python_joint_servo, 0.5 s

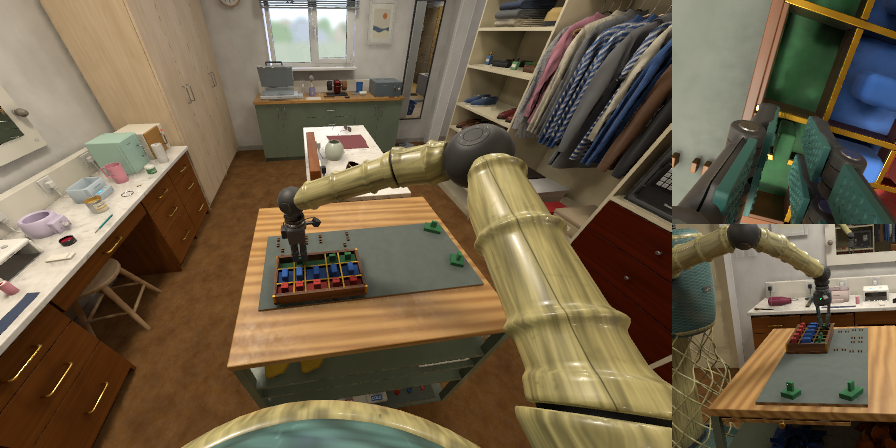R joints 106 3 59 88 109 62 -27, 712 192 92, 0 -1 -100, -97 -22 0, 20. Torso joints 720. Base. Camera 136 8 719, 77 7 -64, 9 -100 0
arm.servo_j([1.857, 0.051, 1.038, 1.544, 1.908, 1.090, -0.465])
arm.gripper.move(0.020)
torso.move(0.720)
base.move(0.000, 0.000, 0.000)

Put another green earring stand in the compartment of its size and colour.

arm.servo_j([1.892, 0.207, 1.025, 1.567, 1.918, 1.122, -0.546])
arm.gripper.move(0.030)
